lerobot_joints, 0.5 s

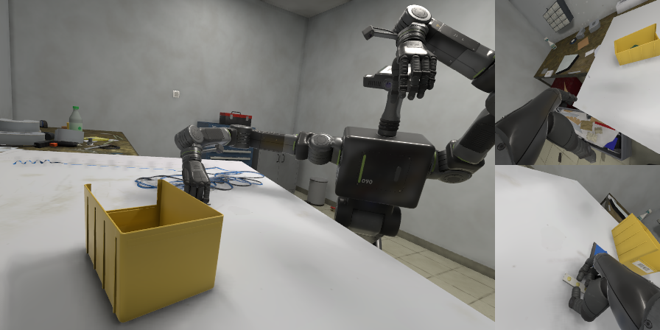R joints 59 92 -47 81 124 -69 -62, 448 -545 1, 0 0 -100, 71 71 0, 4, tips 18 33 106, 19 60 108, 6 44 68, -10 40 61, -21 40 55. L joints 143 3 -65 78 86 -115 74, 434 -57 370, 0 0 -100, -100 0 0, 96, tips 15 12 123, 21 -106 124, 4 -106 125, -13 -107 122, -28 -104 102. Torso joints 132. Camera 1165 -204 278, -95 -27 -17, -29 95 11
{"right_j1.pos": 59.4, "right_j2.pos": 92.4, "right_j3.pos": -46.8, "right_j4.pos": 80.9, "right_j5.pos": 124.2, "right_j6.pos": -69.1, "right_j7.pos": -62.4, "right_grip.pos": 4, "right_thumb_x.pos": 17.7, "right_thumb_y.pos": 32.8, "right_thumb_z.pos": 106.1, "right_index_x.pos": 18.5, "right_index_y.pos": 59.6, "right_index_z.pos": 107.7, "right_middle_x.pos": 6.2, "right_middle_y.pos": 43.6, "right_middle_z.pos": 68.5, "right_ring_x.pos": -9.9, "right_ring_y.pos": 40.0, "right_ring_z.pos": 61.0, "right_little_x.pos": -21.1, "right_little_y.pos": 40.0, "right_little_z.pos": 55.1, "left_j1.pos": 143.0, "left_j2.pos": 2.6, "left_j3.pos": -64.6, "left_j4.pos": 77.6, "left_j5.pos": 85.8, "left_j6.pos": -115.2, "left_j7.pos": 74.5, "left_grip.pos": 100, "left_thumb_x.pos": 15.1, "left_thumb_y.pos": 12.0, "left_thumb_z.pos": 123.1, "left_index_x.pos": 21.1, "left_index_y.pos": -105.7, "left_index_z.pos": 124.2, "left_middle_x.pos": 4.0, "left_middle_y.pos": -106.2, "left_middle_z.pos": 125.3, "left_ring_x.pos": -12.5, "left_ring_y.pos": -106.9, "left_ring_z.pos": 121.5, "left_little_x.pos": -28.1, "left_little_y.pos": -104.4, "left_little_z.pos": 102.2, "t1.pos": 132.2}

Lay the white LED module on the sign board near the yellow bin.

{"right_j1.pos": 61.1, "right_j2.pos": 92.1, "right_j3.pos": -44.2, "right_j4.pos": 80.6, "right_j5.pos": 122.5, "right_j6.pos": -72.7, "right_j7.pos": -60.1, "right_grip.pos": 0, "right_thumb_x.pos": 17.6, "right_thumb_y.pos": 38.8, "right_thumb_z.pos": 103.2, "right_index_x.pos": 19.5, "right_index_y.pos": 51.6, "right_index_z.pos": 104.7, "right_middle_x.pos": 6.2, "right_middle_y.pos": 43.6, "right_middle_z.pos": 64.6, "right_ring_x.pos": -9.9, "right_ring_y.pos": 40.9, "right_ring_z.pos": 57.1, "right_little_x.pos": -21.3, "right_little_y.pos": 40.8, "right_little_z.pos": 52.5, "left_j1.pos": 143.0, "left_j2.pos": 2.7, "left_j3.pos": -64.6, "left_j4.pos": 77.6, "left_j5.pos": 85.9, "left_j6.pos": -115.2, "left_j7.pos": 74.5, "left_grip.pos": 100, "left_thumb_x.pos": 15.0, "left_thumb_y.pos": 12.0, "left_thumb_z.pos": 123.1, "left_index_x.pos": 21.1, "left_index_y.pos": -105.6, "left_index_z.pos": 124.2, "left_middle_x.pos": 4.0, "left_middle_y.pos": -106.2, "left_middle_z.pos": 125.3, "left_ring_x.pos": -12.5, "left_ring_y.pos": -106.9, "left_ring_z.pos": 121.5, "left_little_x.pos": -28.1, "left_little_y.pos": -104.4, "left_little_z.pos": 102.2, "t1.pos": 132.1}
